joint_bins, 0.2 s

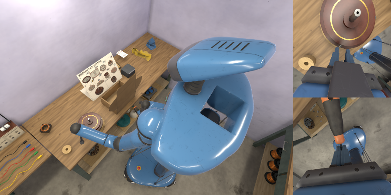R joints -29 -20 113 2 -89 -127, 294 -88 72, 5 7 -100, -40 -91 -8, 5. L joints 18 18 77 15 -93 -66, 553 310 114, 13 -24 -96, -76 -65 6, 22. Torso joints 824. Base. Camera -8 502 1380, 25 -51 -83, -80 -58 11

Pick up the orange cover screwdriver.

129 128 128 132 140 191 0 130 122 148 138 114 193 146 128 128 128 128
